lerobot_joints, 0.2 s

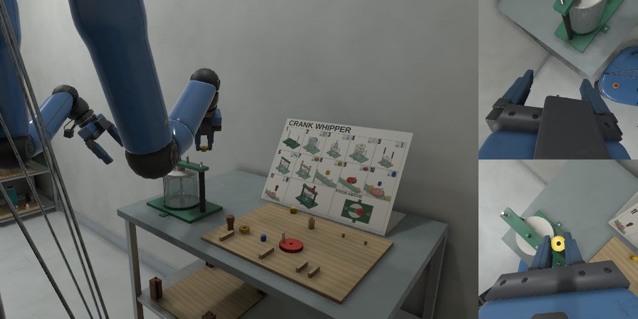R joints -25 14 105 12 -92 157, 529 46 211, 31 38 -87, 78 -63 0, 26. L joints 42 -12 124 34 -99 -99, 393 328 173, 50 -30 -81, -83 -44 -35, 94. Torso joints 785. Base. Camera -197 -710 453, 74 62 -27, 65 -76 0
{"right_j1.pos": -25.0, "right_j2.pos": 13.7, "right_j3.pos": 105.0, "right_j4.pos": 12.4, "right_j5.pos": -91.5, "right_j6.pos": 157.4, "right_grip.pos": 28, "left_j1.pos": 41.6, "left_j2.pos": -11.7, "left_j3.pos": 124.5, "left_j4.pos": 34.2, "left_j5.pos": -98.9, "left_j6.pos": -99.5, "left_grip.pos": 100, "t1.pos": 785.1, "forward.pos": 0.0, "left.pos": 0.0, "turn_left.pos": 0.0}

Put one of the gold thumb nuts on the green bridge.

{"right_j1.pos": -30.5, "right_j2.pos": 16.6, "right_j3.pos": 102.1, "right_j4.pos": 12.4, "right_j5.pos": -91.5, "right_j6.pos": 157.4, "right_grip.pos": 0, "left_j1.pos": 41.6, "left_j2.pos": -11.7, "left_j3.pos": 124.4, "left_j4.pos": 34.2, "left_j5.pos": -98.9, "left_j6.pos": -99.5, "left_grip.pos": 100, "t1.pos": 785.1, "forward.pos": -0.1, "left.pos": 0.2, "turn_left.pos": 0.0}
